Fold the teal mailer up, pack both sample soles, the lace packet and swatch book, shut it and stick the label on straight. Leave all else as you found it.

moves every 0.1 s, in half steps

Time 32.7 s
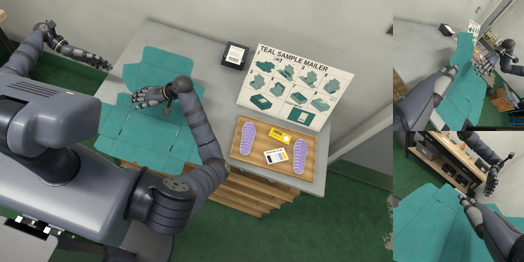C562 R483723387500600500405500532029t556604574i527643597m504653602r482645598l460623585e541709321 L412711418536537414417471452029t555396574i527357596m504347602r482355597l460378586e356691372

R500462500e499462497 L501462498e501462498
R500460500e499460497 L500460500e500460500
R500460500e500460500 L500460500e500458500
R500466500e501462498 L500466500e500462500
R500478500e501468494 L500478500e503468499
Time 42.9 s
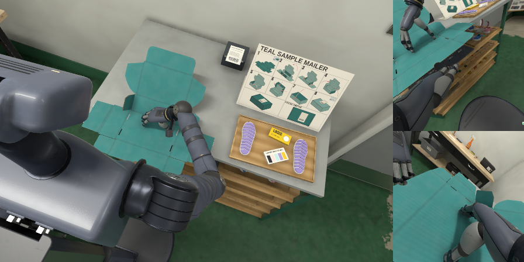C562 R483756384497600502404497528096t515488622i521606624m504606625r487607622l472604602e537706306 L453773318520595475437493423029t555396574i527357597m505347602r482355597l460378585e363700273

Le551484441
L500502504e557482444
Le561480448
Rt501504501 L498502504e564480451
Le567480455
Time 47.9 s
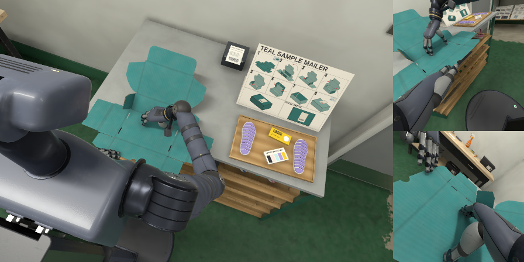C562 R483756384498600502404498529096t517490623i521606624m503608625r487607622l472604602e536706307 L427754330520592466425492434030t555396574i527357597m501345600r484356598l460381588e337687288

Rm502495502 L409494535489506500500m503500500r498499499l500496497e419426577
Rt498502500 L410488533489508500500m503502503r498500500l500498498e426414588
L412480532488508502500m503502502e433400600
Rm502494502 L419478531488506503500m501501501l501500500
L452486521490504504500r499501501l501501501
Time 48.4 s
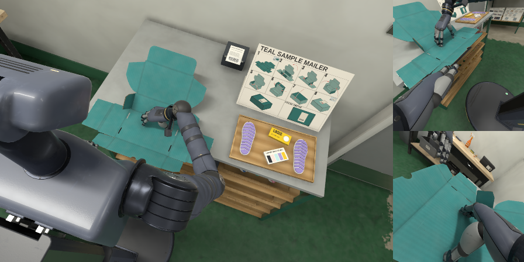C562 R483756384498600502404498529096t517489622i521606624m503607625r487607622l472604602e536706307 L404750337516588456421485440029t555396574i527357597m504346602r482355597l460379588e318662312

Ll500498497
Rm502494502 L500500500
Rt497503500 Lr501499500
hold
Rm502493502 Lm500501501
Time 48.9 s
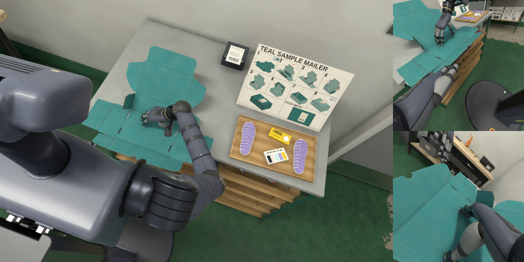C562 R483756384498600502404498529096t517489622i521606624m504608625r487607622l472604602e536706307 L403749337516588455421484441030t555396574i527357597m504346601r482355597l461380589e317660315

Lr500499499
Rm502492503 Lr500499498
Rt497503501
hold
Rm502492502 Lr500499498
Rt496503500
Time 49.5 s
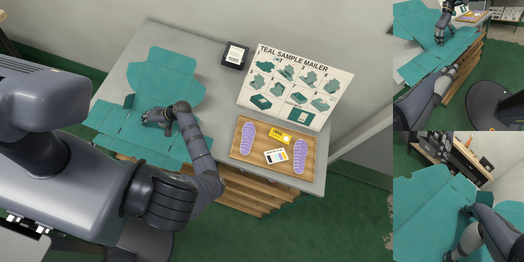C562 R483756384498600502404497529096t517489622i521606624m504607626r487607622l472604602e536706306 L403749337516588455421484441029t555396574i527357597m504346601r483357600l461380588e317660315

Rm503492502 Lm500501501
hold
Lr500498497
hold
hold
Rt495503500m502491501 Lm501501502
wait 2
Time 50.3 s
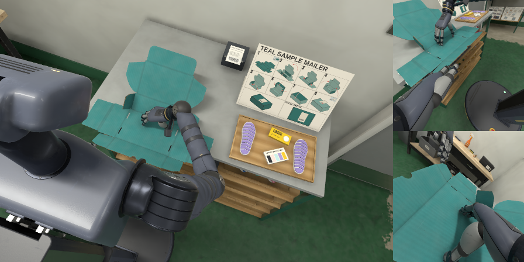C562 R483756384498600502405497530096t516489622i521606624m504607625r487607622l472604602e536706306 L403749337516588455421484441029t555396574i527357597m505346602r483358601l461380588e317660315

Rt495504501 Lm500503503
Lm500504504
Rm503490502 Lm499499498
L503500503
hold
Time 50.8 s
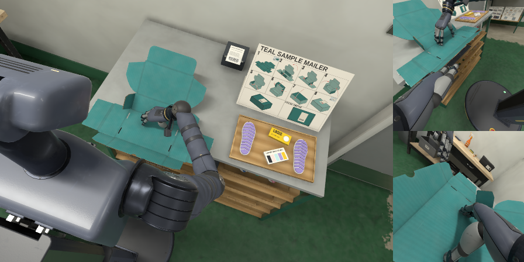C562 R483756384498600502405498530096t516489622i521606624m504607625r487607622l472604602e536706306 L403749337516588455421484441029t555396574i527357597m504347602r483358601l461379588e317660315

Rt494504500
Rm503490503
hold
hold
hold
hold
Rt496503500
hold
hold
hold
Rt497503501
hold
Rm503489502
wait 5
Rt497503500
Rt497504500m502490501
Rt497503500
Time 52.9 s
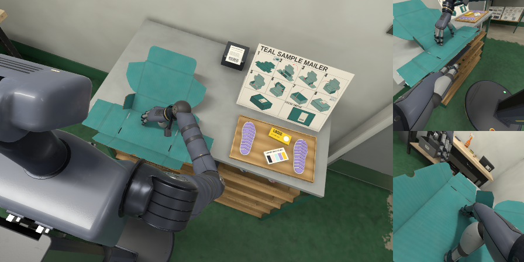C562 R483756384498600502405497530096t515489622i521606624m504606625r487607622l472604602e536706306 L403749337516588455421484441029t555396574i527357597m504347602r483358601l461379588e317660315

hold
Rt498503501
hold
Rm502491502
hold
hold
Rm502491503
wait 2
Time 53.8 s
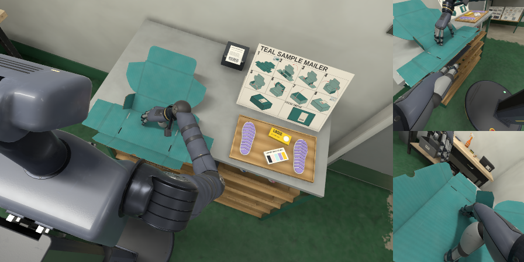C562 R483756384498600502404497529096t515489623i521606624m504606625r487607622l472604602e536706307 L403749337516588455421484441029t555396574i527357597m504347602r483358601l461379588e317660315

Rt498503500
hold
Rm502491502
Rt499504501
hold
hold
Rt499504501
hold
hold
hold
Rm502492502
hold
hold
hold
hold
Rt499503501
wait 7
Rm502492501
hold
Rt500502500
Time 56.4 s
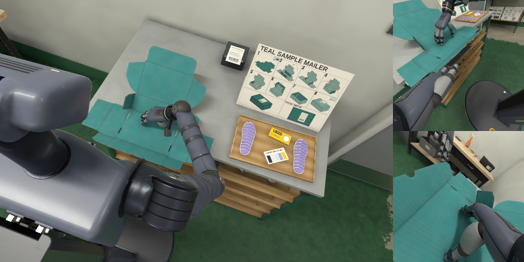C562 R483756384498600502404498529096t515490623i521606624m504606625r487607622l472604602e536706307 L403749337516588455421484441029t555396574i527357597m504347602r483358601l461379588e317660315

Rm502493502
hold
Rt500503500
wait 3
Rt499502501
hold
Rm501492502
Rm501492502
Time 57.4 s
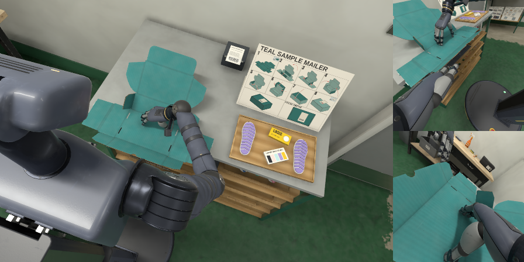C562 R483756384498600502404498529096t515490623i521606624m504606625r487607622l472604602e536706307 L403749337516588455421484441029t555396574i527357597m504347602r483358601l461379588e317660315

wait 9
Rt500503500
hold
Rm502493502
Rt500503501m502492503
hold
hold
hold
hold
hold
Rm501493501
hold
hold
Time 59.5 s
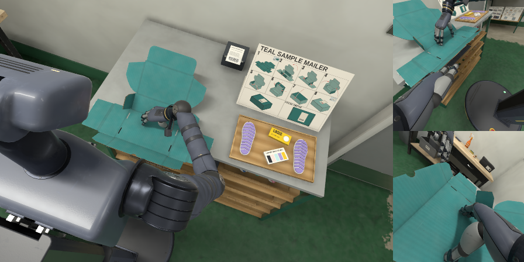C562 R483756384498600502404497529096t515490623i521606624m504606625r487607622l472604602e536706307 L403749337516588455421484441029t555396574i527357597m504347602r483358601l461379588e317660315

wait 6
Rt500502500
hold
Rt500503501
hold
hold
hold
hold
Rt500502500
hold
Rm502494502
Rt500503501
hold
hold
hold
Rt500502500
hold
hold
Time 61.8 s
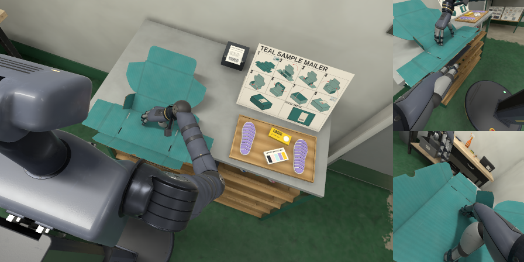C562 R483756384498600502404498529096t515490622i521606624m504607625r487607622l472604602e536706307 L403749337516588455421484441029t555396574i527357597m504347602r483358601l461379588e317660315

Rm501493502
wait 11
L502522520500502496500
L501540538499506493500
L503528545
L505504544499502497500
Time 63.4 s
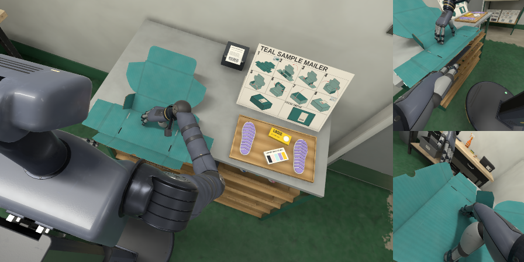C562 R483756384498600502404497529096t515490622i521606624m504607625r487607622l472604602e536706307 L404755342517587454419486443029t555396574i527357597m504347602r483358601l461379588e320666318

L507476540496502498500
L508458538496502498500
L511456540496502498500
L519464541494502499500
L530470541492504499500
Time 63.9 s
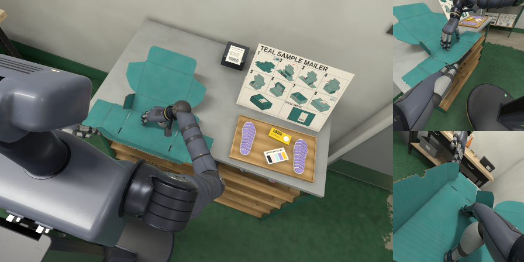C562 R483756384498600502404497529096t515490622i521606624m504607625r487607622l472604602e536706307 L406746354517585450417485446029t555396574i527357597m504348603r483358601l461379588e320665325

L539476541491504501500
L545480537488504502500i501500500m501498498
L550482530488506503500i501500500
L553488523486508507500
Rt501502500 L558492516483512508500m500501501
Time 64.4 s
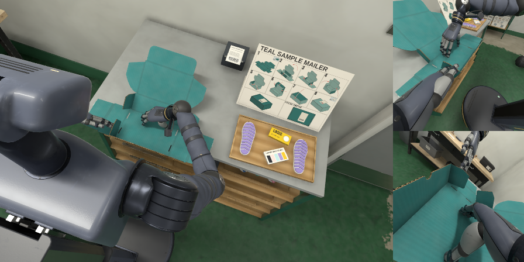C562 R483756384498600502404497529096t515490622i521606624m504607625r487607622l472604602e536706307 L418740362512579440415476452029t555396574i526359599m504346601r483358601l461379588e330680334

L558492501479518513500i502498498
L555492489475522518500
Rt501502501m501492502 L546496474473522523500i502498498
L536502467476520527500i501498498
L520502478486512518500
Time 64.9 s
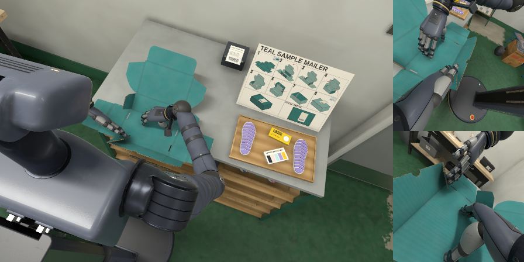C562 R483756384498600502404497529096t516489622i521606624m504606625r487607622l472604602e536706307 L430738356486563424415452476030t555396574i528356596m504347602r483358601l461379588e348693348

L503502497497502503500i499500501
L475504522517486481500m501500500
L449506543536472467500i499501501
L419510537541472470500r499497496
L397516521538480477500
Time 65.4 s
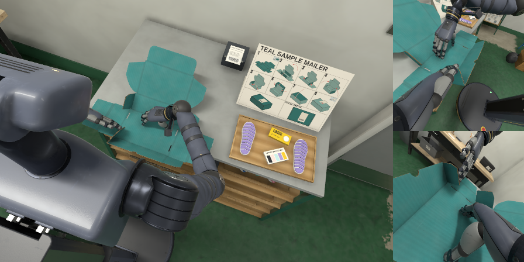C562 R483756384498600502404497529096t516489622i521606624m504606625r487607622l472604602e536706307 L422740362507577437414472457029t555396574i527356597m505347602r483358601l461379588e334684337

Rt500503500 L391522516537492485500e419398439
L394524518536498492500e442404458
L409522509528500497500l500501501e457408479
L425514496520500500500l499498497e471422487
L432512491517498501500e481456459
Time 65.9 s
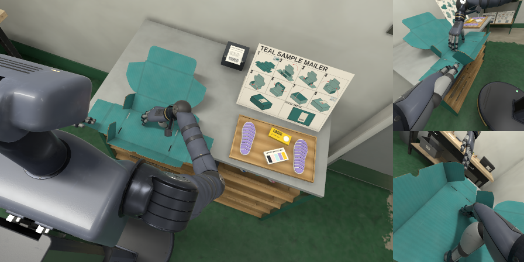C562 R483756384498600502404497529096t515490622i521606624m504607625r487607622l472604602e536706307 L396745365516591462414493449030t555396574i527356596m505347602r482358601l461381590e318658327

L430520475522492500500e489498398
Rm501492501 L421536451529484504500e503520340
L430558444528474505500e527540331
L464582456522468505500l500498497e549564364
Rm502492502 L508596471512466503500e557576413
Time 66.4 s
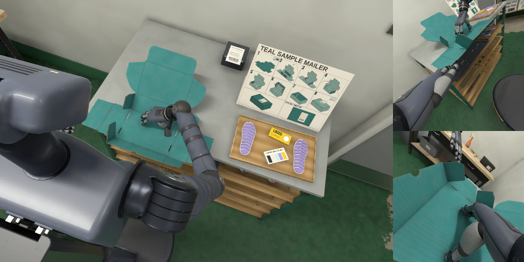C562 R483756384498600502404498529096t515490622i521606624m503607625r487607622l472604602e536706307 L378758355518598488426505433030t555396574i527356596m505347602r482358601l460380588e323666291

Rt501502501 L544598479505470498500e557580453
L563578505504476495500e549576486
L574544547503482497500e545576513
L561516556501488498500e538560518
L530504532
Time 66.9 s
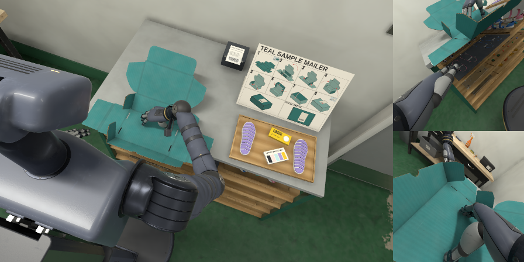C562 R483756384498600502404498529096t515489622i521606624m504606625r487607622l472604602e536706307 L393775360523597495442510419030t555396574i527356596m505347602r482358601l461380589e336686288

hold
hold
hold
hold
Rm501492502
Rm501492503
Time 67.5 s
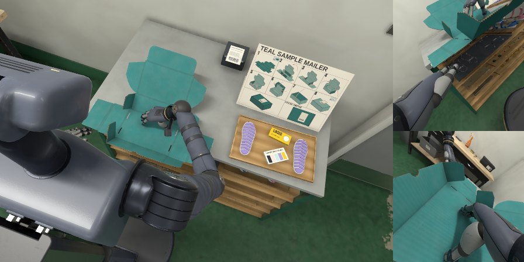C562 R483756384498600502404498529096t515490622i521606624m504606625r487607622l472604602e536706307 L394775361523597495442510419030t555396574i527356596m505347602r482358601l461380589e337687288

L502486505
L506454511500502500500
L501430518499510502500
L491422522498522504500
L487424529497534501500e441444566
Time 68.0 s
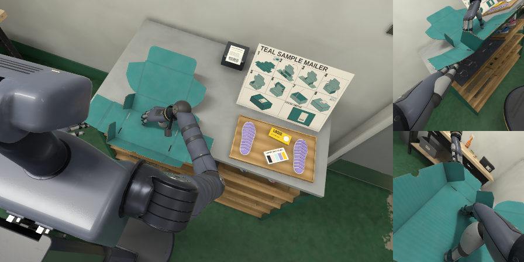C562 R483756384498600502404497529096t515490623i521606624m504606626r487607622l472604602e536706307 L393760364520598492433508427029t555396574i527357597m505347602r482358601l461380589e331681291

L494426539498546499500m499499499e446448590
L506428546501552498500
L521432552502552496500
Rm502493501 L534438552501550494500i499497497
L548448546500546489500i500498497
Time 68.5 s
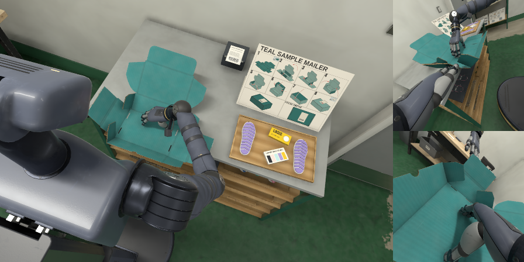C562 R483756384498600502404497529096t515490622i521606624m504606625r487607622l472604602e536706307 L398742376517597484407511466029t555396574i526357598m504346601r482358601l461380589e322672316

L560460539500540489500i501498497
Rt501503501 L574472530500534489500
L583484520500528489500
L584494512499520491500
Rt500503500 L567498507500514496500i500500501
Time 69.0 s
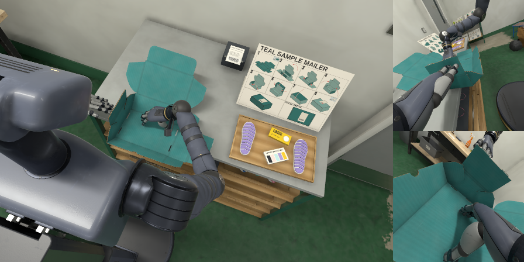C562 R483756384498600502404498529096t516489623i521606624m504606625r487607622l472604602e536706307 L418736381521595478402520492030t555396574i527355595m504347602r482358601l461380589e332684333

Rm501493502 L535500504m501500500
L492500503500498500500i500502502
L445504501501488503500i500500499
L418510498500482504500i500500499
L414514494499480506500i499500500
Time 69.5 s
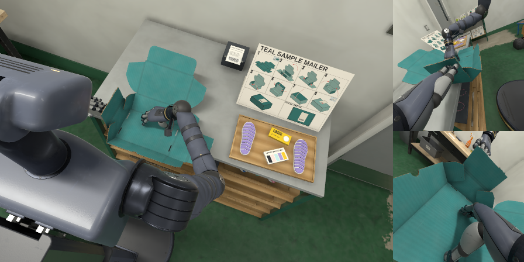C562 R483756384498600502404498529096t515490622i521606624m504607625r487607622l472604602e536706307 L408737381521596481403518485030t555396574i527356596m505347602r482358601l461380589e329680330

L418526489499478506500i500501501
L423544487499476508500
L434544472498478510500
L454522444500484511500
L479498422504490510500
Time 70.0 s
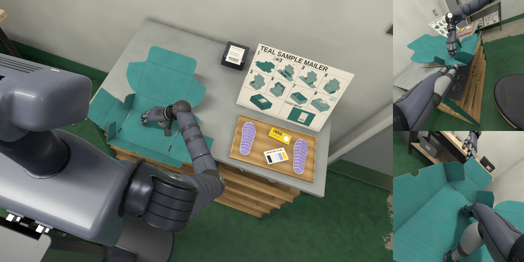C562 R483756384498600502404498529096t516490622i521606624m504607625r487607622l472604602e536706307 L390745371516597484406510466029t555396574i527357597m505347602r482358601l461380588e321670315

L506480414507496509500e485456424
L539474430508496508500e503492427
L572478470511492505500e516528457
L597484502515488500500e527556488
L614488518514486497500e550592495
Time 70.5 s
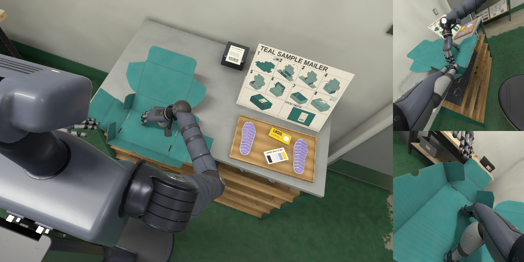C562 R483756384498600502404498529096t515490622i521606624m504607625r487607622l472604602e536706307 L407739360513599497409511460029t555396574i527357597m505347602r482358601l461380588e323671301

L620490521512482498500e581622484
Rm501492503 L617488515506474502500e606628476
L614488507500464504500e637624465
L611488504496454509500
L608490502495446513500e682592460
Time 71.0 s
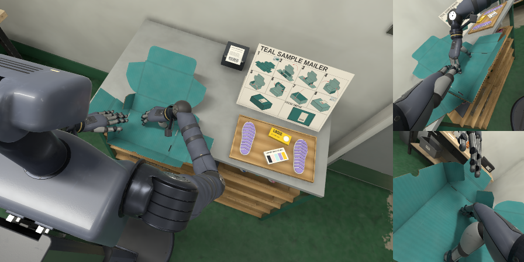C562 R483756384498600502404497529096t515490622i521606624m504607626r487607622l472604602e536706307 L438736363508600501427507432029t555396574i527357597m505347602r482358601l461380588e356705293

Rm501491502 L603490503496440516500e670564483
L591490502496442516500e637540506
L551492502499464508500e575520512
L514498504e520506504
Rm501491501 L498502504
